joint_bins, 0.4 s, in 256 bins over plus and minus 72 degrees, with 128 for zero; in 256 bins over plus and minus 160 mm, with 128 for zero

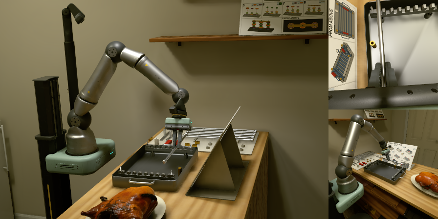R joints -9 27 -7 103 -28 54 109, 548 -60 122, 1 -42 -91, -100 -3 0, 9. Torso joints 497. Base. Camera 1052 -1712 690, -31 92 -23, 95 31 -4

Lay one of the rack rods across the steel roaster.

128 129 128 129 127 126 129 0 128 128 128 128
